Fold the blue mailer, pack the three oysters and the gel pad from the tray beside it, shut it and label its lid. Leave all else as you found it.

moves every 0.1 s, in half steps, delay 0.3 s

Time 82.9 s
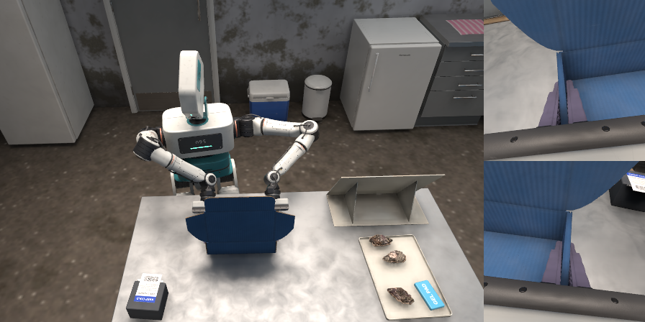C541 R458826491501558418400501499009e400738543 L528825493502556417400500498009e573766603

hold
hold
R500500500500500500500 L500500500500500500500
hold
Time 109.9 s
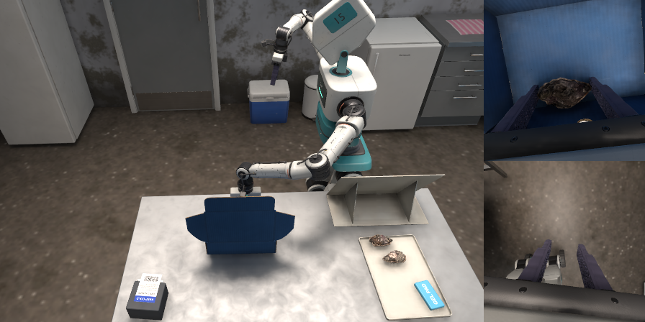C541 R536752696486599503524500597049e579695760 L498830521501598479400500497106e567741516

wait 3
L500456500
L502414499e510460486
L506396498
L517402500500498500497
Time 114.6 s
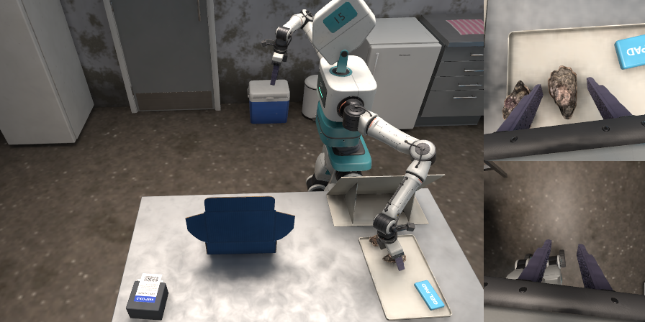C541 R536752696486599503524500597049e579695760 L649830473540591507517500401085e662729517

hold
hold
L500500500
L500500500500500500496
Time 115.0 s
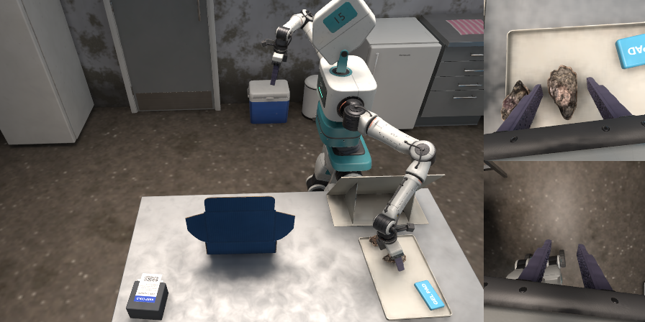C541 R536752696486599503524500597049e579695760 L649830473540591507517500401085e662729517

hold
L500500500500500500496
hold
L500500500500500500496
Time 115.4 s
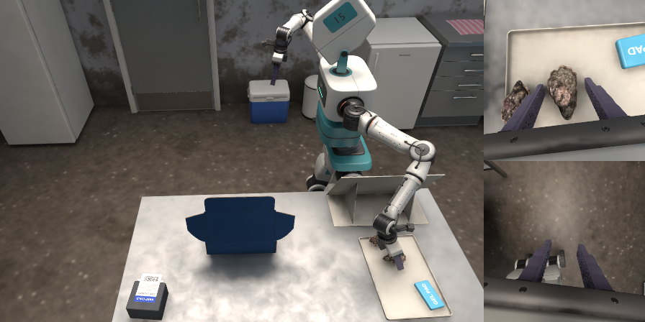C541 R536752696486599503524500597049e579695760 L649830473540591507517500401077e662729517

hold
L500500500500500500496
hold
L500500500500500500496
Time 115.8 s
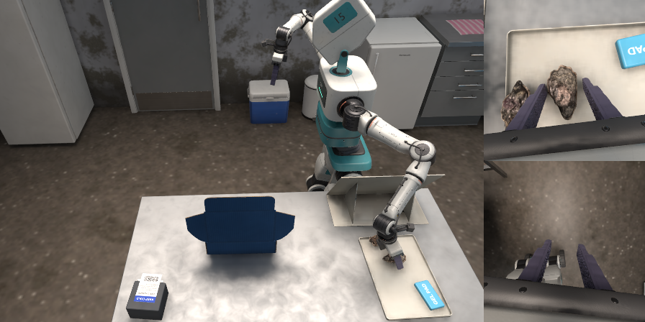C541 R536752696486599503524500597049e579695760 L649830473540591507517500401069e662729517

hold
L500500500500500500496
hold
L500500500500500500496
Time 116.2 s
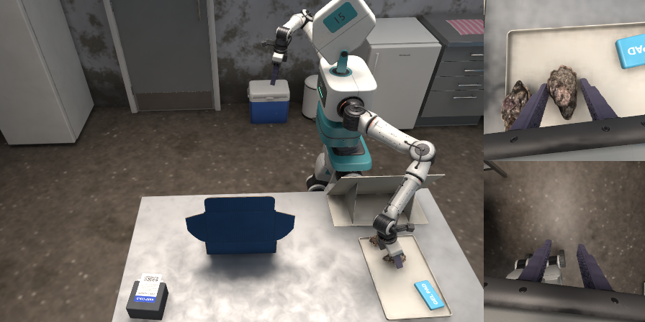C541 R536752696486599503524500597049e579695760 L649830473540591507517500401057e662729517

hold
L500500500500500500496
hold
L500500500500500500496
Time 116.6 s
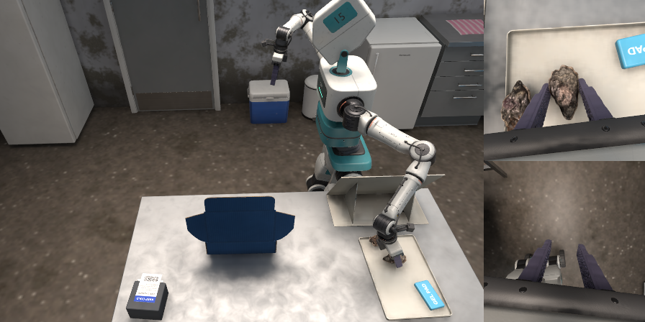C541 R536752696486599503524500597049e579695760 L649830473540591507517500401053e662729517

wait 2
Re499500498 L494460502e512488511
L481424504500502500500e515474514
L448424509500512500500e502472503
L412444517500524500500
L393456520500532500500
L387462526502534499500
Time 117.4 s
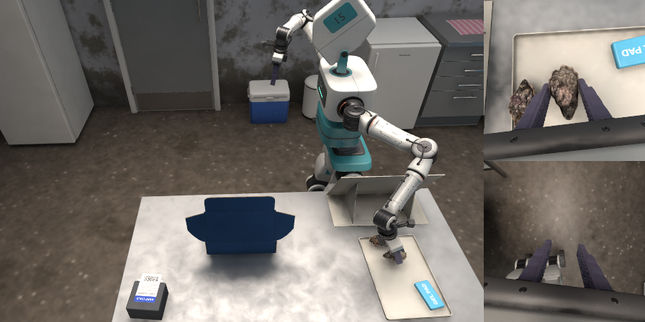C541 R536752696486599503524500597049e579695760 L646820473540591506515500401052e664725519

L386460532502534499500e457498469
L387462536500538500500e451508468
L388464538500540500500e452508469
L387466541500542500500e444508468
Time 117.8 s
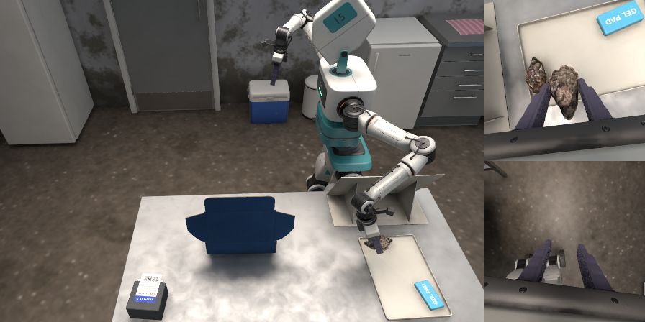C541 R536752696486599503524500597049e579695760 L619809479540591495488500401052e656722513

L388470545502546499500
L388470545502548499500
L386474546501550502500
L385478547501552502500
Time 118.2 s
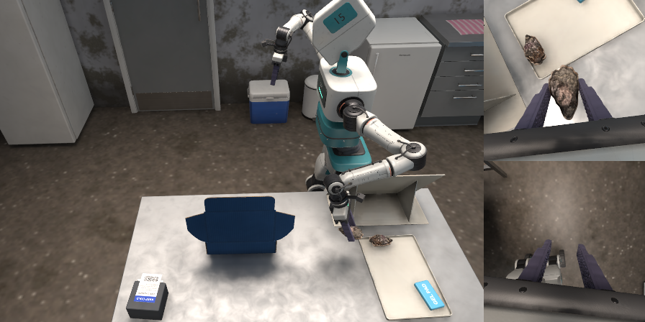C541 R536752696486599503524500597049e579695760 L598802487537591483460499408052e643724506

L383482546500554500500
L381486542500556500500
L378492537500560500500
L376496531500560500500e408512500
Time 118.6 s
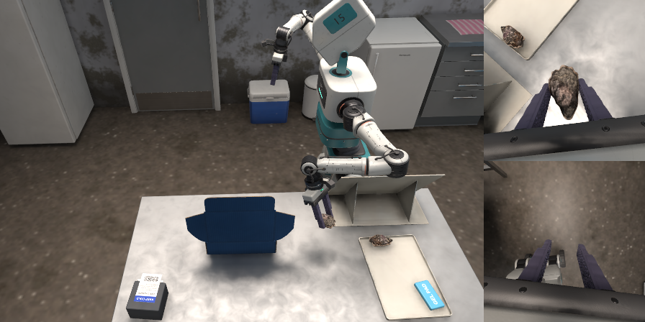C541 R536752696486599503524500597049e579695760 L573797497528591471428500430052e624727500

L373502526501560502500e413508504
L370508519501562502500e422508510
L369516507499562503500e431508513
L371520496499558503500e440506515
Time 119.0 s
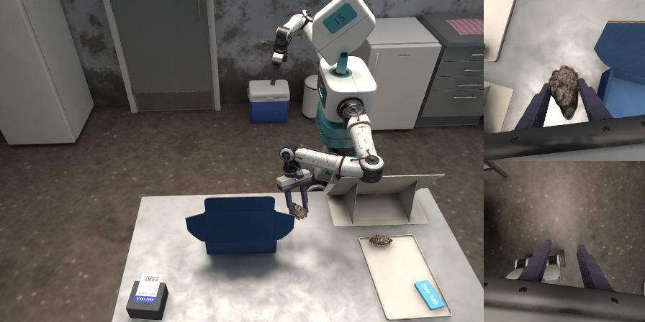C541 R536752696486599503524500597049e579695760 L542795505511591461403501474052e603730500

L373524485501554502500
L377528475501552502500
L384534468499550503500
L396540465499544503500
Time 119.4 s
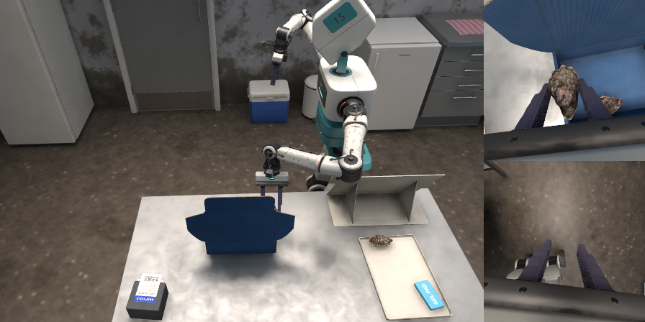C541 R536752696486599503524500597049e579695760 L517799506496591460401501513052e587732504

L429560471499528503500
L462580480499512503500
L488588489e482526512
L498582494e490520510
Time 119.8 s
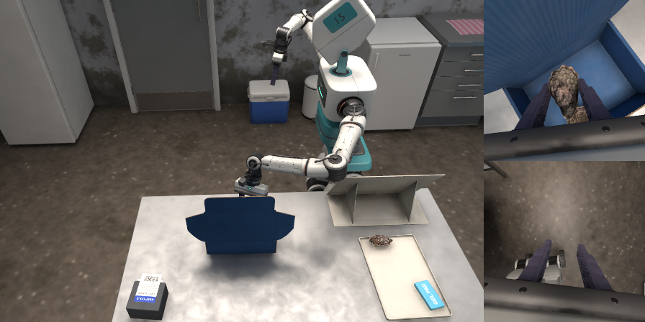C541 R536752696486599503524500597049e579695760 L493807500483592464411501546052e577736508

L502564496
L503546498500500500514
L502524499
hold
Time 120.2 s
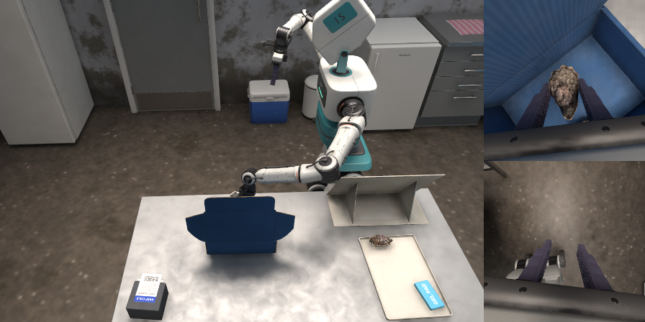C541 R536752696486599503524500597049e579695760 L490825498481591464412500548052e574741511

hold
hold
hold
hold
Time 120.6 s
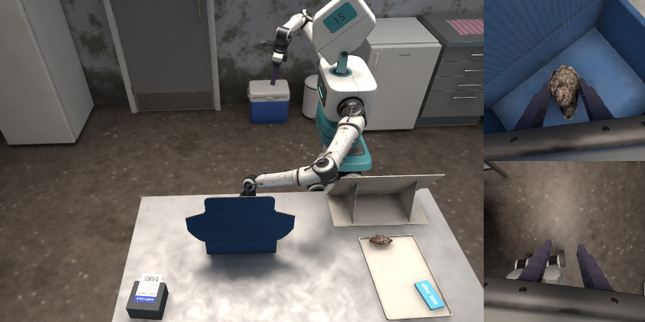C541 R536752696486599503524500597049e579695760 L490830498481591465413500548066e573742512

hold
L500456500
L502412499
L508396502
L522406507502500499504
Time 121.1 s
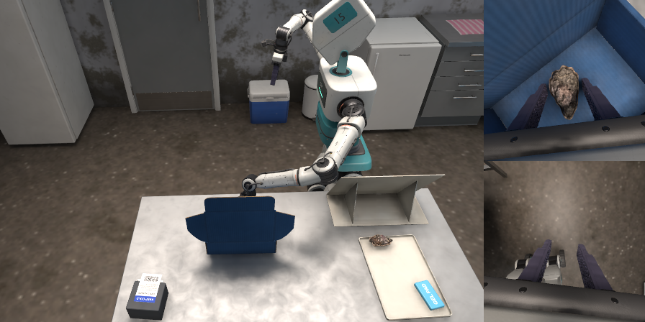C541 R536752696486599503524500597049e579695760 L491826498481591464413500548066e574741511

L555434516508506494500
L589460524513514491507
L612478523517518489500
L620486520518518488503
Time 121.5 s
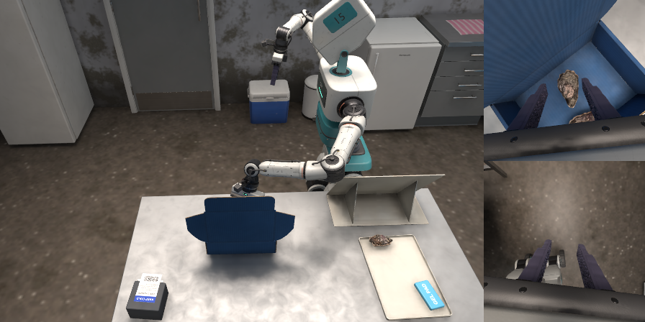C541 R536752696486599503524500597049e579695760 L496807500481593467413500550068e582735506

L623492513517518486500
L624498507517520486503
L628504502519522485500
L627506498516522484503e603484505
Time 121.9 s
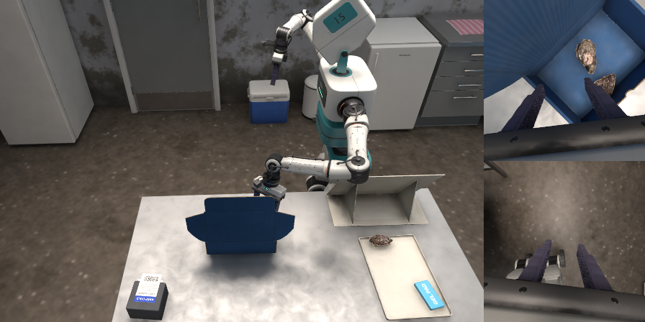C541 R536752696486599503524500597049e579695760 L521802504485597481421500561076e605730500

L625508492515522483500e597490511
L626512489515524483503
L625514485515524483500
L625516485512524482503
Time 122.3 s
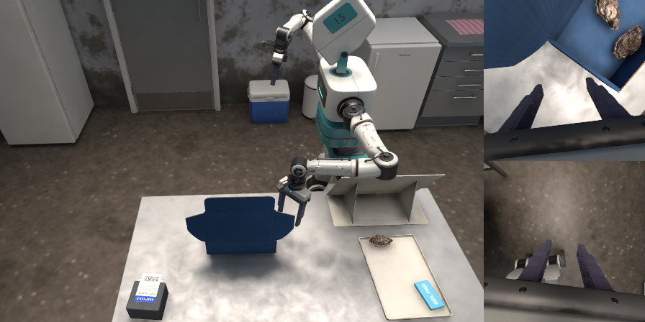C541 R536752696486599503524500597049e579695760 L549803503493600494432500574082e628726501

L624514483512524482500e568486529
L623514481511524480500e561490529
L625514480509526482500e552484530
L625512480506526481500e551478533
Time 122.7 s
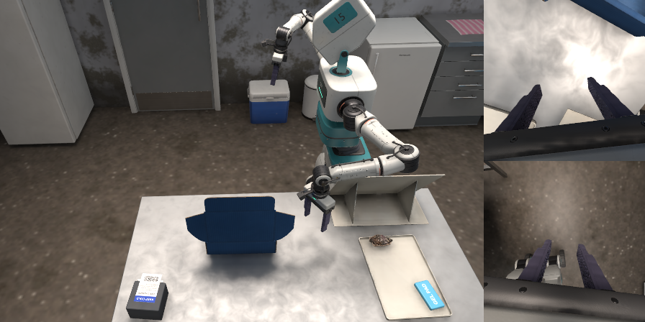C541 R536752696486599503524500597049e579695760 L576806500505600504447500585088e645722507

L626510482506526481500e544476533
L626508482506528481500e543480534
L627506484505528479500e538476535
L625502487505528479500e533474533
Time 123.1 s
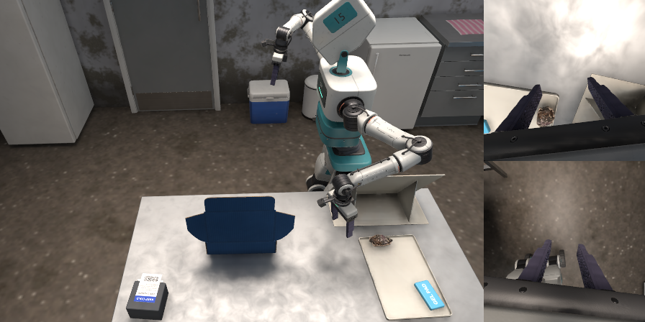C541 R536752696486599503524500597049e579695760 L603809496520598507465500594088e657718514

L625496492503528479500e534468540
L618494495502526482500e530464540
L573496496501516487500e516480523
L523498499
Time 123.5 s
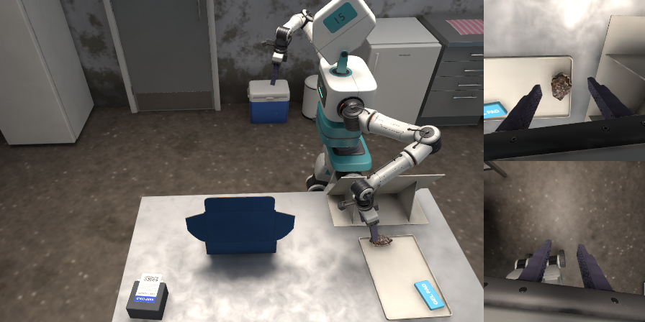C541 R536752696486599503524500597049e579695760 L635809493537593505488500599088e666712523

hold
L497500499500500500500
L500500500
hold
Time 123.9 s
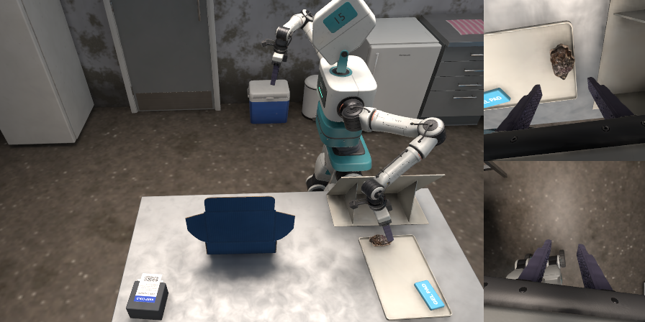C541 R536752696486599503524500597049e579695760 L641809493541591503492500600088e668709526

L500504500500500500496
L496530501500506500500
L491558501500512500500
L488564501500514500500
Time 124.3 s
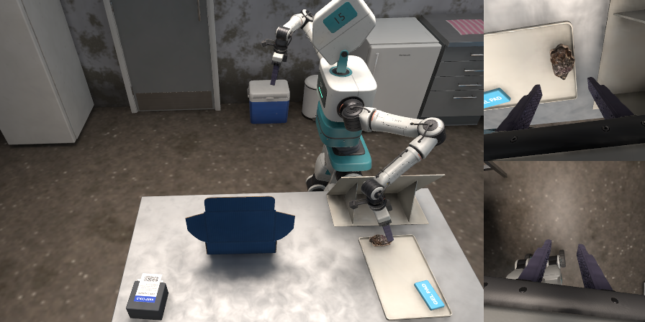C541 R536752696486599503524500597049e579695760 L641809493541591503493500600088e668709526

L491558501500512500500e485524479
L496550501500506500496
L499542498
L498524487
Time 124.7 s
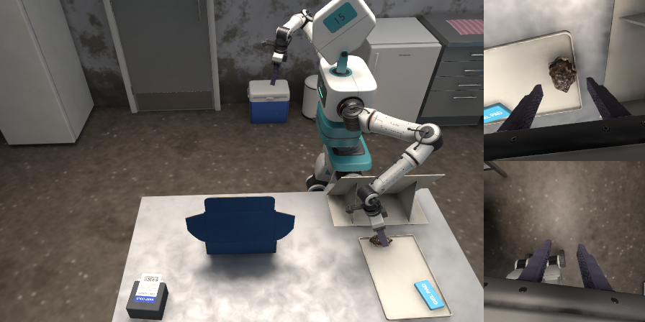C541 R536752696486599503524500597049e579695760 L639822493541591500502500600084e664714521

L498506472
L499500467
L499502470
L498510479
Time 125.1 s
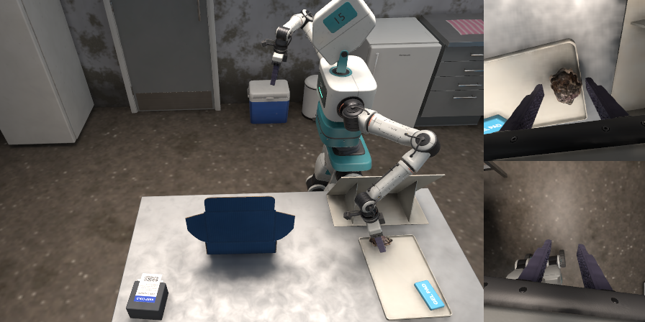C541 R536752696486599503524500597049e579695760 L639827490541591499502500600080e661717518

L500516493e497512495
L502512499e502512499
Le504504502
hold
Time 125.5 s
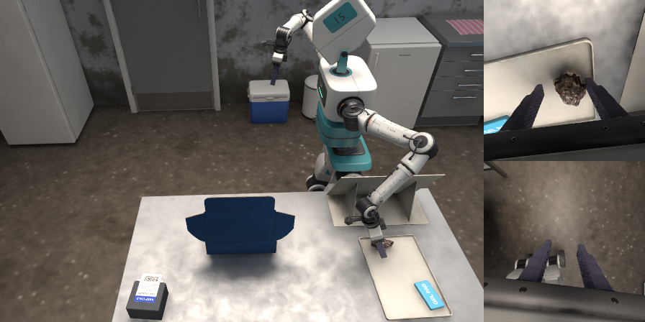C541 R536752696486599503524500597049e579695760 L638829486541591500502499600080e659719516

L500500500498500501496
hold
L501500502500500500500
hold
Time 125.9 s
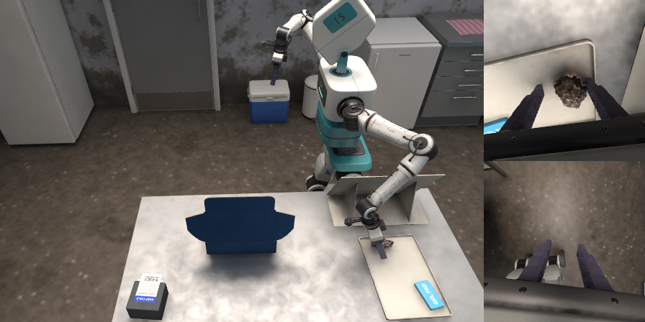C541 R536752696486599503524500597049e579695760 L638830486541591499502500600080e660719516

hold
L500500500500500500496
hold
L500500500500500500496
